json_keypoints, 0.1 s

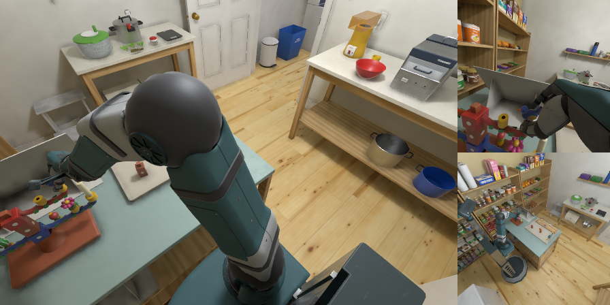R 580 284 268, 23 53 -82, 97 -10 21, 21, tips 15 22 125, 15 72 126, 6 44 69. Base. Head -40 49. Camera 0 123 776, 50 -43 -75, -64 -76 0
{"arm": {"points": [552.1, 220.1, 366.2, 559.7, 285.9, 264.0, 599.6, 281.9, 272.6], "thumb": [15.1, 22.0, 124.8], "index": [15.4, 72.2, 125.9], "middle": [6.4, 43.9, 68.6]}, "base": [0.0, 0.0, 0.000], "head": [-0.700, 0.850]}

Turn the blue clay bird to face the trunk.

{"arm": {"points": [552.1, 220.1, 366.2, 559.8, 285.9, 264.1, 599.6, 281.9, 272.7], "thumb": [15.0, 22.0, 124.7], "index": [15.5, 71.7, 125.9], "middle": [6.3, 43.9, 72.6]}}
